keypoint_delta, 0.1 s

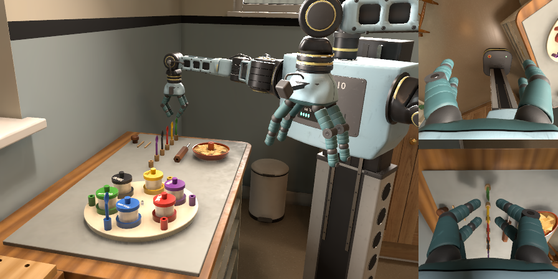R -139 422 1544, 0 100 0, 98 0 -21, 24, tips 19 -20 131, 19 21 131, -19 20 131, -19 -20 131. L 176 226 626, 0 100 0, -68 0 74, 112, tips 19 66 131, 19 -66 131, -19 -66 131, -19 66 131. Base. Camera 561, 1 33 94, 100 -2 0

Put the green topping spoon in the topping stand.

R500522501506499499494499501t500504500i500496500m500496500r500504500 L500500500 B500500500
